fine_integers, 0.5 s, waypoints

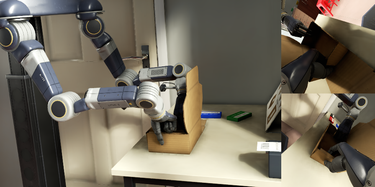R 512 -8 46, 2 9 -100, -16 98 9, 3, tips 17 43 122, 24 61 125, 5 62 124, -9 41 51, -22 42 51. L 503 220 22, 26 16 -95, -6 99 15, 0, tips 18 -40 124, 21 -54 127, 3 -50 122, -10 -40 66, -22 -39 60. Base. Camera 1125 -1114 498, -52 83 -21, 85 51 -7
51190,-779,4576,-2478,30995,1384,288,1706,4327,12230,2374,6066,12461,540,6163,12419,-946,4136,5063,-2225,4165,5055,50270,22033,2154,-600,28668,2215,0,1753,-4007,12414,2100,-5421,12674,289,-4954,12202,-1010,-4039,6594,-2172,-3922,5954,0,0,0

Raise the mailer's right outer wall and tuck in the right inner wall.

50571,-371,1993,-2748,31286,-685,0,2110,7754,10049,2043,4161,11663,531,4453,11546,-1011,4315,5629,-2175,4167,5076,50071,21961,850,-565,28864,2170,22,1769,-5799,11660,2177,-5792,12777,425,-4238,11860,-975,-3991,6657,-2108,-3917,6037,1,0,3
